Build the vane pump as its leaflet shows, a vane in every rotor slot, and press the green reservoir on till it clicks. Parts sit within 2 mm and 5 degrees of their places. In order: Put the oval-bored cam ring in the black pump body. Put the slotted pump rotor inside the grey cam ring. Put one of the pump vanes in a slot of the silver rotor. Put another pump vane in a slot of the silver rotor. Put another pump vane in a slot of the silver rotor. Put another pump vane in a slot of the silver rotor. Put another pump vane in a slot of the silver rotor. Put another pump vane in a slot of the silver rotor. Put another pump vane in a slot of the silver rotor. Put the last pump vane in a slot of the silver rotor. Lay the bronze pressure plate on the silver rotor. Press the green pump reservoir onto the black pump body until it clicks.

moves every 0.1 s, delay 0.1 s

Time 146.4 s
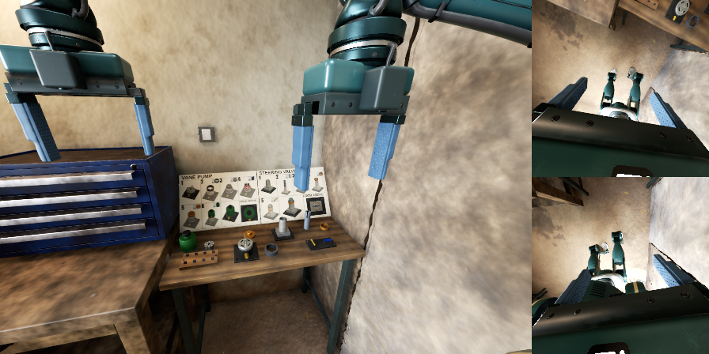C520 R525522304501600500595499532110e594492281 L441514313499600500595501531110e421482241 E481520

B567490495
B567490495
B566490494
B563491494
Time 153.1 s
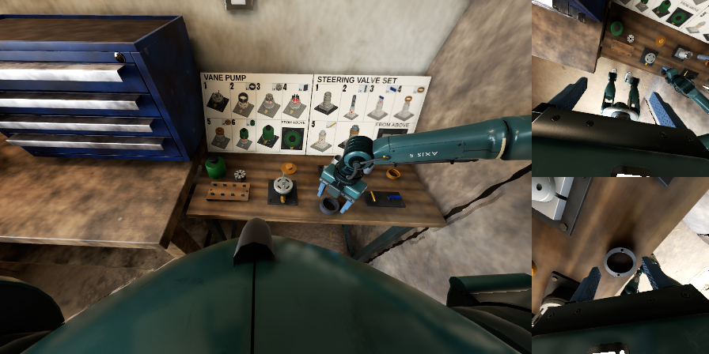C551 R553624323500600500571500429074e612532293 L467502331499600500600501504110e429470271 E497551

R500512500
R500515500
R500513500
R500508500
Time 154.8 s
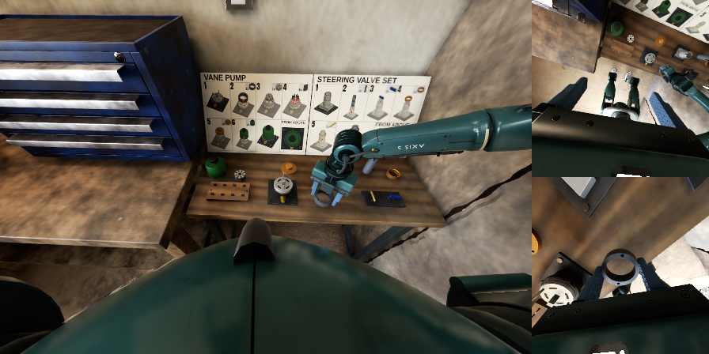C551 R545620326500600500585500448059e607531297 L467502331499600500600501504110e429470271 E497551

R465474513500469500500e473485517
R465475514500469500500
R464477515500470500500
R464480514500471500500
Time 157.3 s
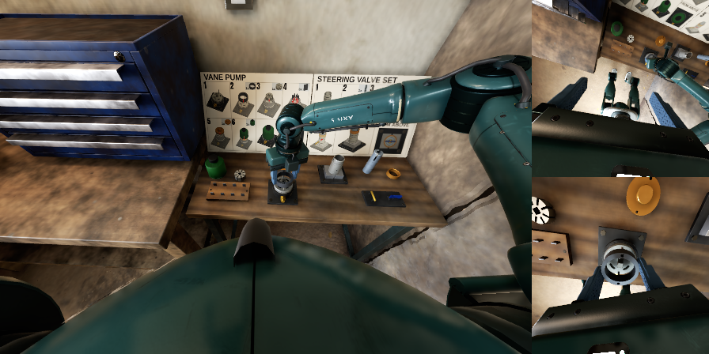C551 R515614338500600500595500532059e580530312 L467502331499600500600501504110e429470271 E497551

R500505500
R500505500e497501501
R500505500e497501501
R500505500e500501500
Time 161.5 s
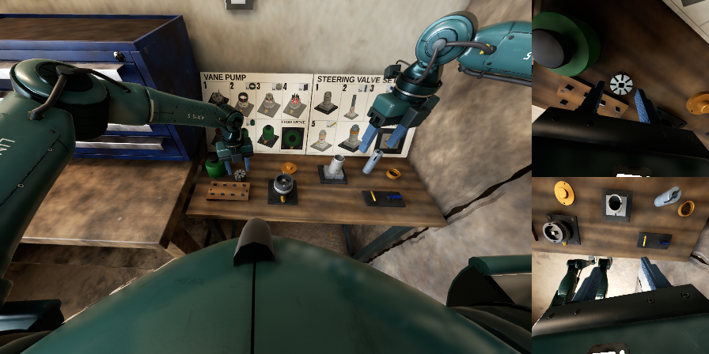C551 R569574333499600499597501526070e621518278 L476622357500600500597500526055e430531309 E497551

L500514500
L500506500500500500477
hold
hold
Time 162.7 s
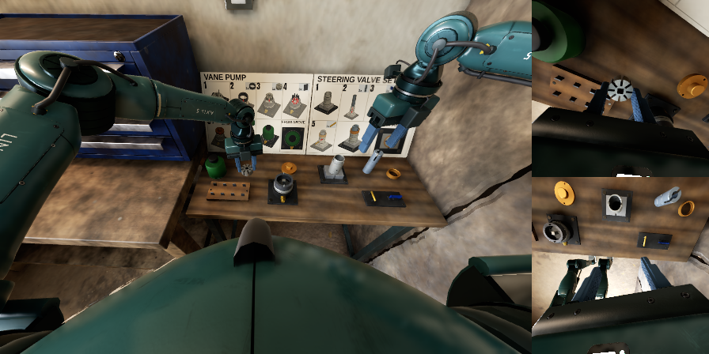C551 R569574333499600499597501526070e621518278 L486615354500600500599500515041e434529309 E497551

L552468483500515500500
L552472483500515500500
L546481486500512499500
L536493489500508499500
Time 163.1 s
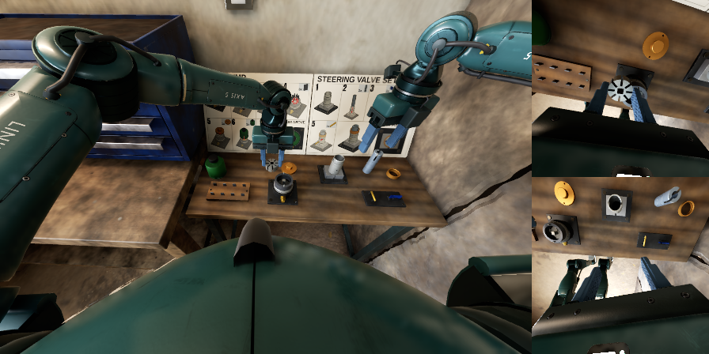C551 R569574333499600499597501526070e621518278 L508602347500600500600500493041e447523309 E497551

L522504493500505500500
L510510497500503500500
L503508499
hold
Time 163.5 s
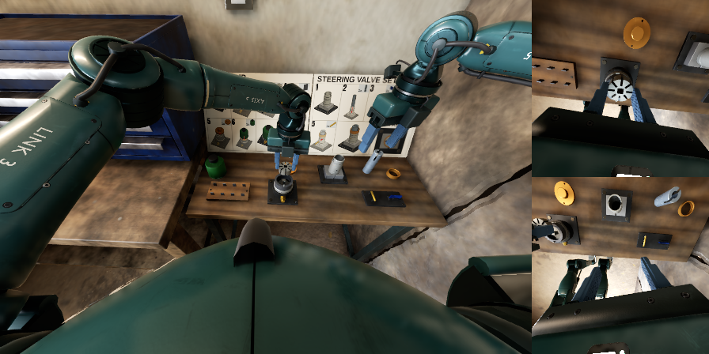C551 R569574333499600499597501526070e621518278 L517604344500600500599500486041e455525308 E497551

hold
hold
L498502492500501500500
L497504485
L497507486
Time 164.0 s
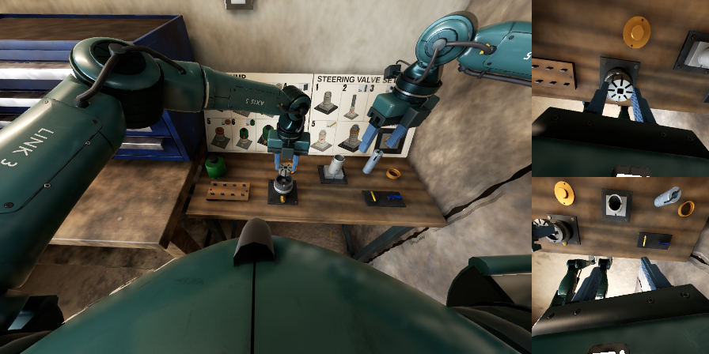C551 R569574333499600499597501526070e621518278 L516605343500600500599500486041e454525308 E497551

L499508492
L499506496
hold
hold
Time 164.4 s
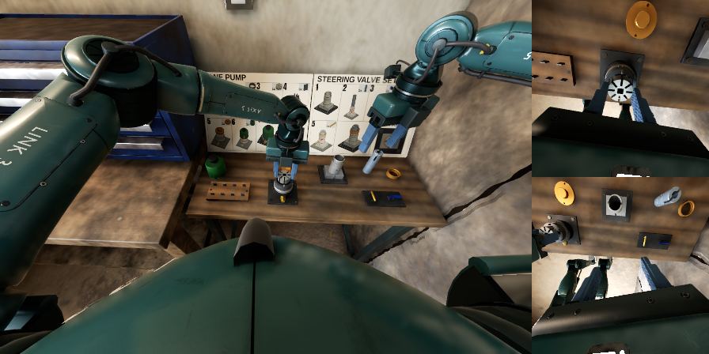C551 R569574333499600499597501526070e621518278 L516608339500600500599500485041e452525309 E497551

hold
hold
L501500501499501501500
L501502501
L501504499500500500500
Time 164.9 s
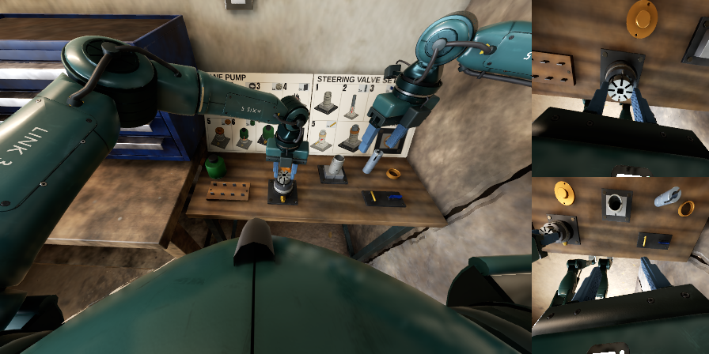C551 R569574333499600499597501526070e621518278 L516608339500600499599500485041e453525309 E497551

L500505499e502499500
L500505500
L500505501
L500506500
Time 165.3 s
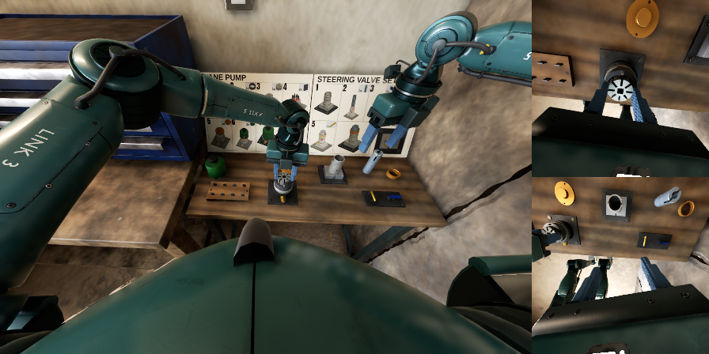C551 R569574333499600499597501526070e621518278 L516610339499600500599500485041e454526309 E497551

L500505500
L500503500
hold
hold
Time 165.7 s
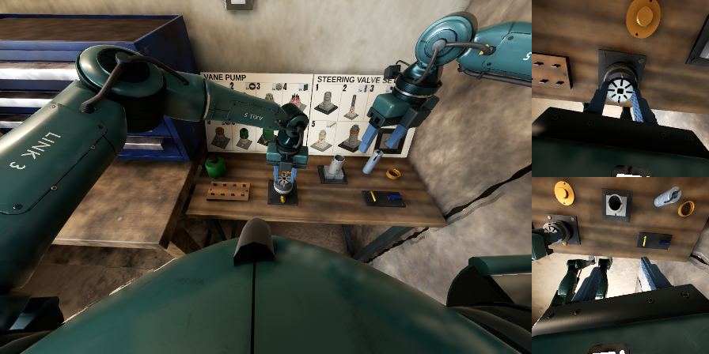C551 R569574333499600499597501526070e621518278 L516612339500600499599500485041e454527309 E497551

hold
L500500500500500500510
hold
hold
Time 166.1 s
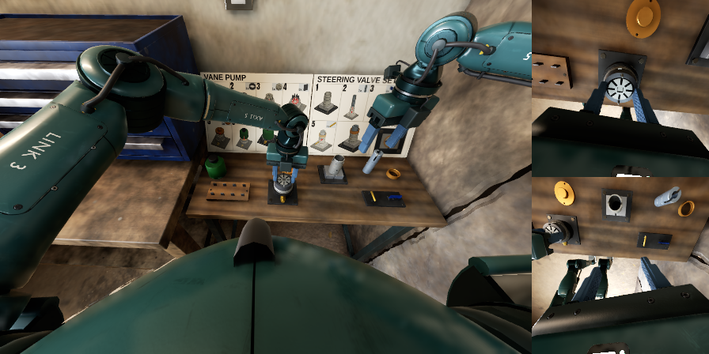C551 R569574333499600499597501526070e621518278 L516612339500600500599500485050e454527309 E497551

hold
L499497499500499500500
L499491499500498500500
L495488499500493500500
L487492498500485500500
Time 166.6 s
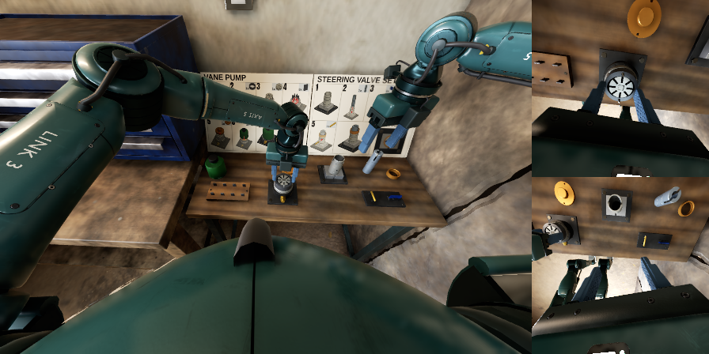C551 R569574333499600499597501526070e621518278 L515611339500600500599500486051e453526309 E497551

L480498497500477500464
L476501496500472500500
L475503496499469500500
L476504496499468500500e485488498
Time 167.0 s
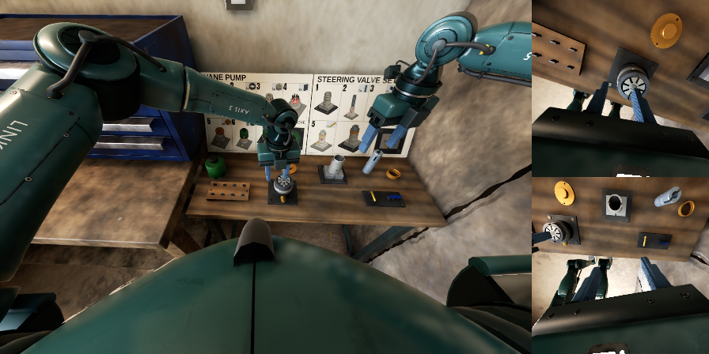C551 R569574333499600499597501526070e621518278 L508609337500600500599500517037e446522309 E497551

L477505496500468501500
L478505496500468501500
L478506496500468500500
L478506496500468500500e480499498
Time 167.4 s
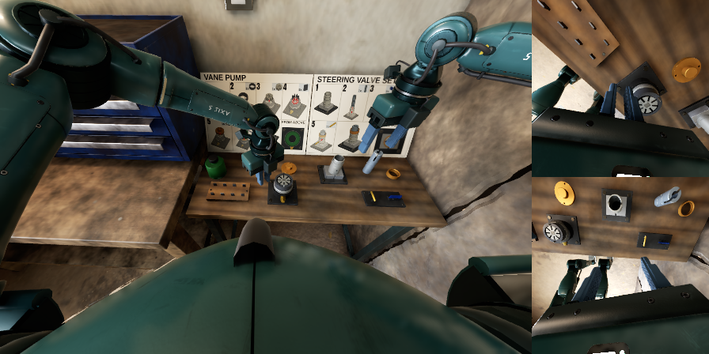C551 R569574333499600499597501526070e621518278 L498611336499600500580501561015e440517308 E497551

L477507496500468501500e477506499
L477509496499468500500e476509499
L477510496500469500500e478507498
L478511496500471501500e478511498
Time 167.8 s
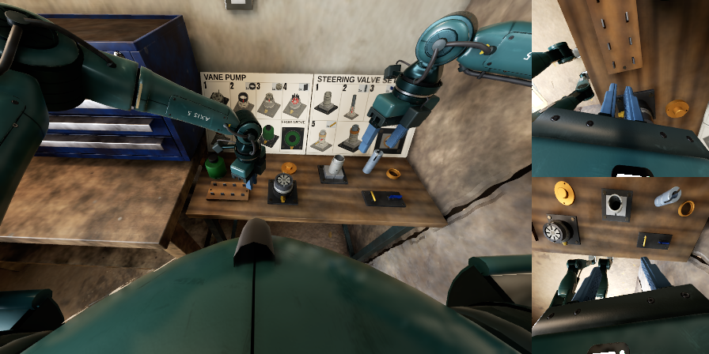C551 R569574333499600499597501526070e621518278 L488614334500600500542501591015e431518307 E497551

L482511496500476501500e482510498
L489511498500483500500e489509499
L494509499500491500500e494508500
L498505500
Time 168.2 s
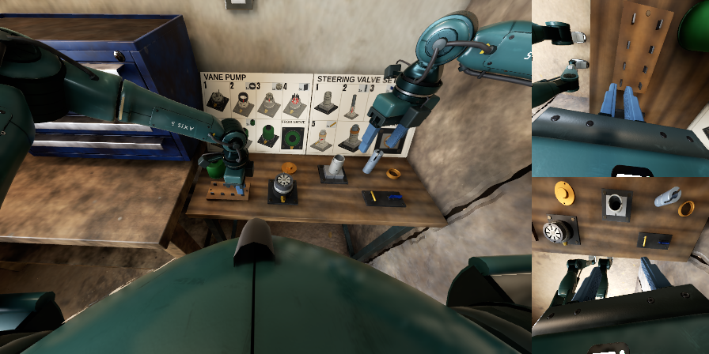C551 R569574333499600499597501526070e621518278 L481618333499600500508500600015e424522306 E497551

L500501500500499500500
hold
hold
L500500500
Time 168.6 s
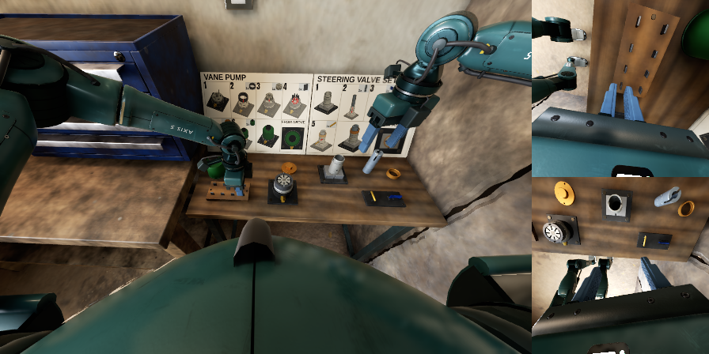C551 R569574333499600499597501526070e621518278 L480620333500600500505500600015e423523306 E497551

hold
L500502501
L500504502
L499509502
L499514501
L500511500
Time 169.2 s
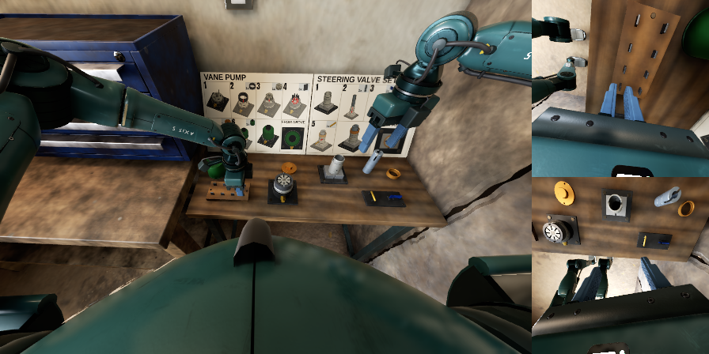C551 R569574333499600499597501526070e621518278 L480622333500600500505500600015e424525307 E497551

L500505500500500500486
hold
L500500500
hold
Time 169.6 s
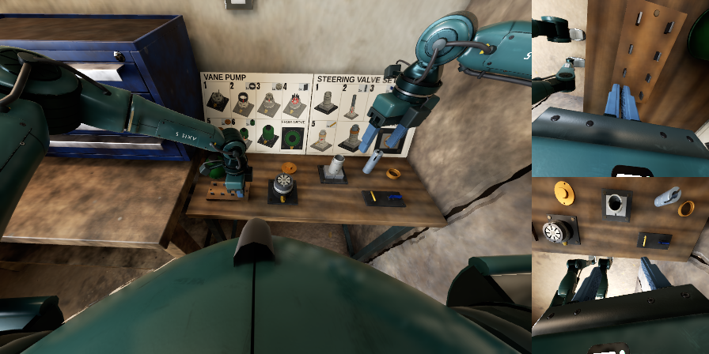C551 R569574333499600499597501526070e621518278 L480625333500600499505501600003e424527307 E497551

L501499500
L502492500500499500500
L504484501500496500500
L514477501500489499500
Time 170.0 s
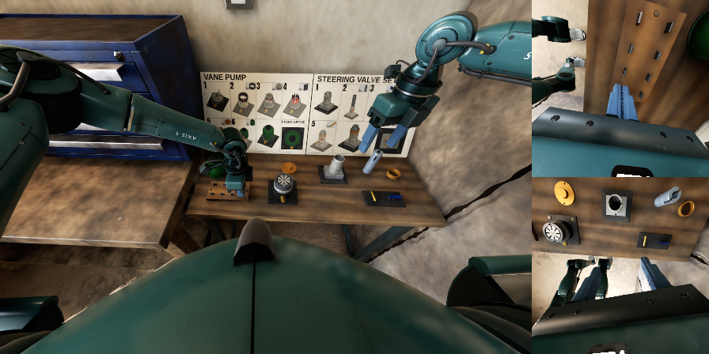C551 R569574333499600499597501526070e621518278 L480624333499600499504501600002e424526307 E497551

L524473502500482500500
L533470503500476501500
L539470503500472500500
L541473503500471500500e534486501
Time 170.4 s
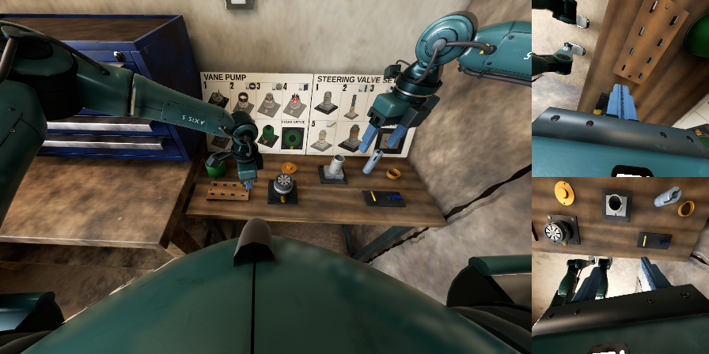C551 R569574333499600499597501526070e621518278 L489612334499600500480500598002e430520307 E497551

L541477503500472500500e536488500
L537485502500477500500
L531494502500483500500
L519505501500489500500
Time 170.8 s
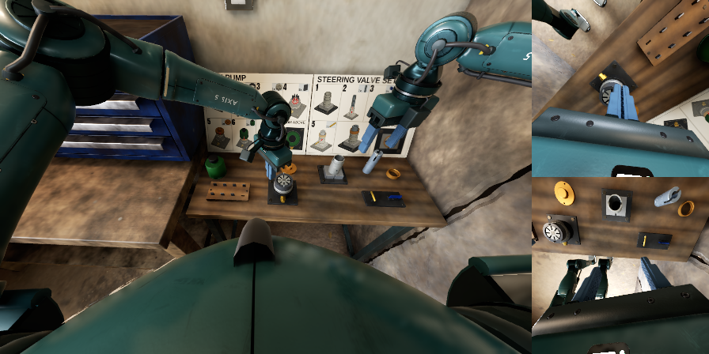C551 R569574333499600499597501526070e621518279 L506603335499600500443500582002e444516307 E497551

L509512501500493499500
L503510501
L500504500500499500500
hold
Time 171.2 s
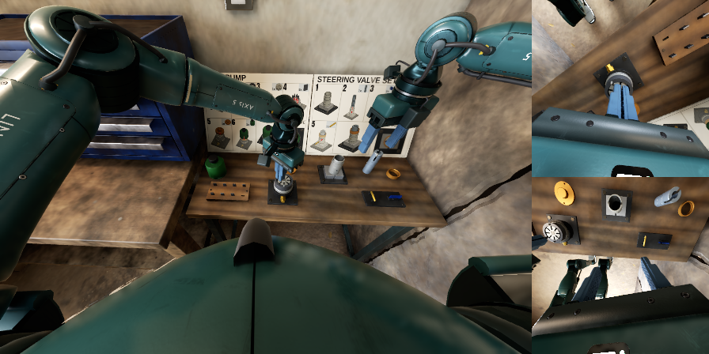C551 R569574333499600499597501526070e621518278 L512606335500600499434501575002e450519308 E497551

hold
hold
L500502501
L500504501501499500500
L500506501
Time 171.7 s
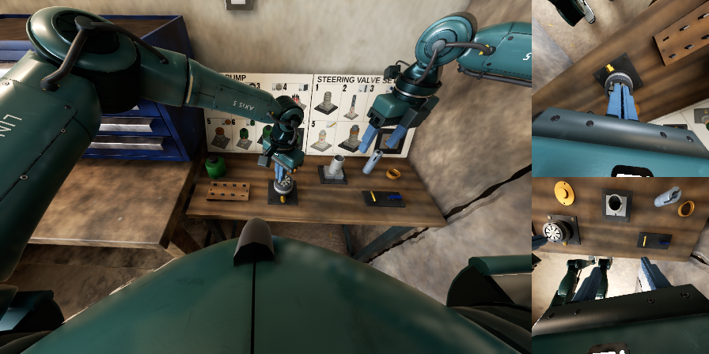C551 R569574333499600499597501526070e621518278 L512606335500600499433500575002e450519308 E497551

L500506500
L500506500
L500506500
L500506500
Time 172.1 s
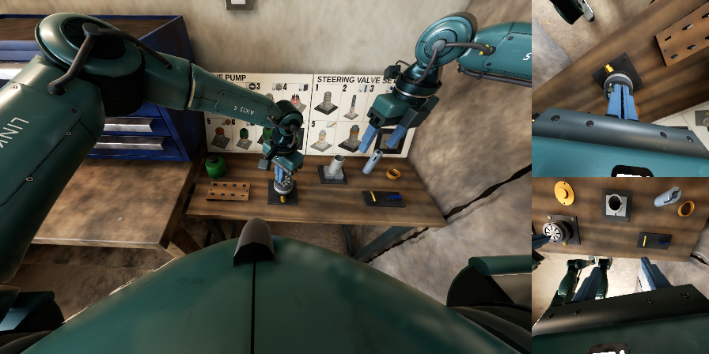C551 R569574333499600499597501526070e621518278 L512609336500600500433500574002e450520308 E497551

L500506500
L500506500
L500506500
L501504500
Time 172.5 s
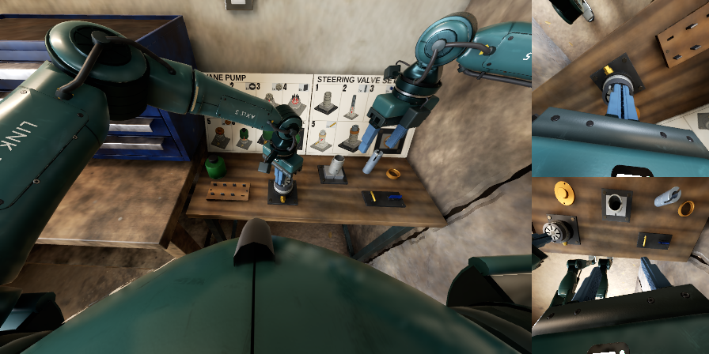C551 R569574333499600499597501526070e621518278 L512611336500600500433500574002e451522308 E497551

hold
L500500500
hold
L500500500500500500510
L500500500500500500507
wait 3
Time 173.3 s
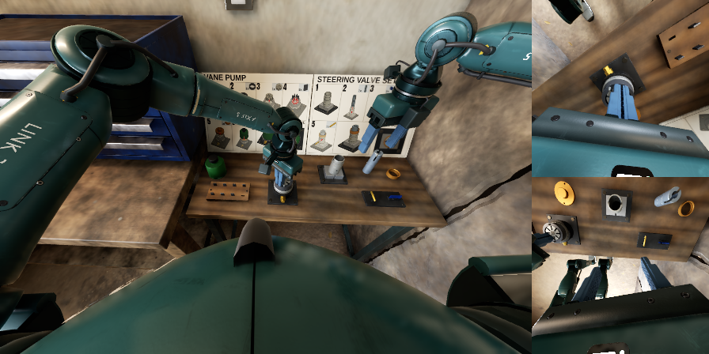C551 R569574333499600499597501526070e621518278 L512613336500600500433500574002e451523308 E497551

hold
hold
L499494500500501500500
L498486501500503500506
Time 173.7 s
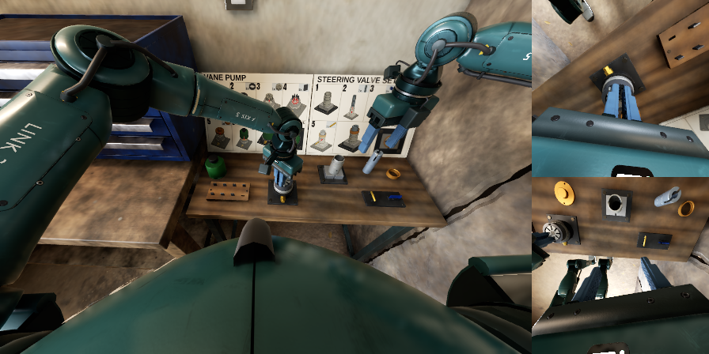C551 R569574333499600499597501526070e621518278 L512613336500600500433500574008e451523308 E497551

L492484502500507500500
L483488504500511500500
L473497507500517500500
L465505509500523500500
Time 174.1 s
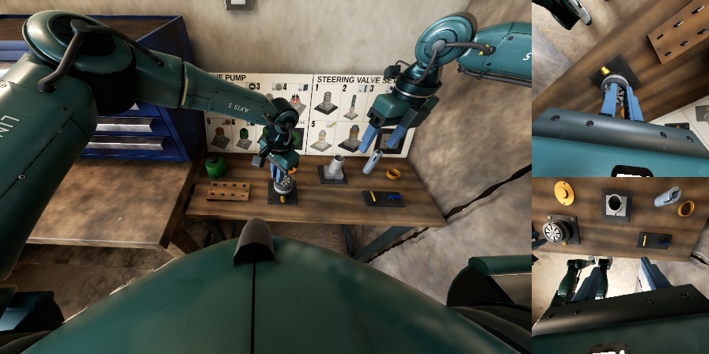C551 R569574333499600499597501526070e621518278 L508607336500600500440500580014e447519308 E497551

L460513509500527500500
L459518509500528500500
L462522508500527501500
L466523508500525501500e479512498
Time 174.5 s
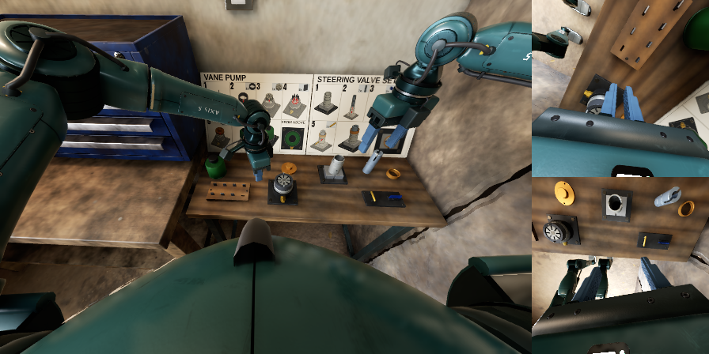C551 R569574333499600499597501526070e621518278 L492611341500600500474500597014e433523308 E497551

L474522506500520500500e486512499
L484518504500512500500
L493512501500506500500
hold
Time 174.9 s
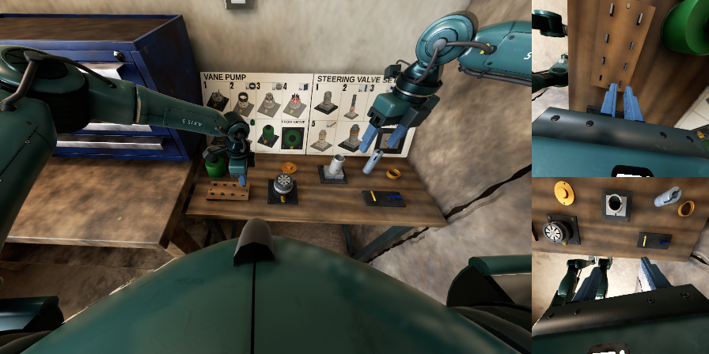C551 R569574333499600499597501526070e621518278 L481620343500600500503500600014e427527308 E497551

L500501500
hold
hold
L500504500
L500509500
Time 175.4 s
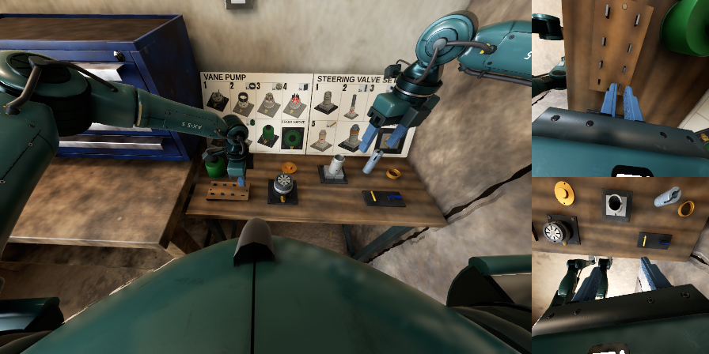C551 R569574333499600499597501526070e621518278 L481621343500600500505500600014e426528308 E497551

L500510500499500500500
L500505500
hold
L500500500500500500486
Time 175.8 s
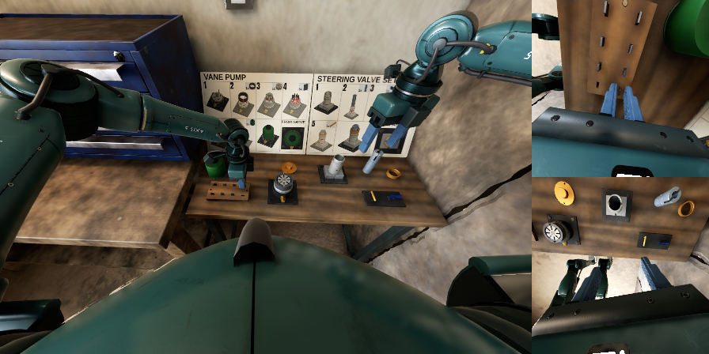C551 R569574333499600499597501526070e621518278 L481625343500600499505501600014e427531308 E497551

hold
hold
hold
hold
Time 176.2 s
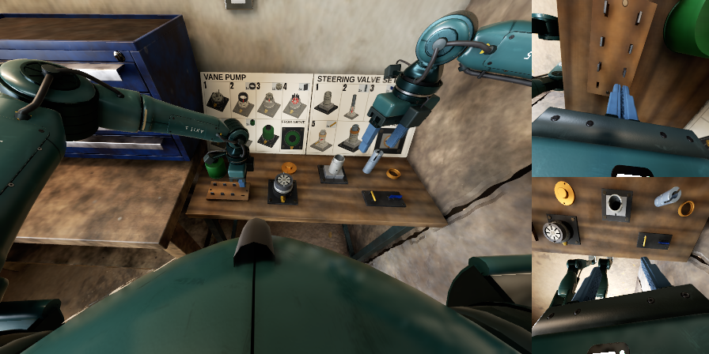C551 R569574333499600499597501526070e621518278 L481625343500600499505501600002e427531308 E497551

L501495500
L502486500
L510477499
L522471498
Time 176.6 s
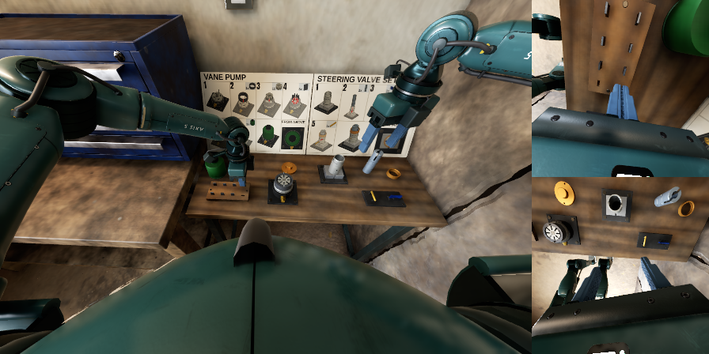C551 R569574333499600499597501526070e621518278 L481622343499600499505501600002e427529308 E497551

L536471496
L545474496
L550479495
L552482495
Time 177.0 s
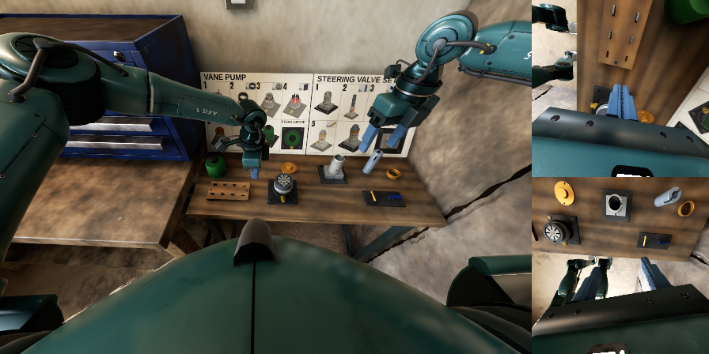C551 R569574333499600499597501526070e621518278 L495610342500600499505501600002e435524309 E497551

L548488494501499500500e541497499
L540494495
L527501497
L514507499
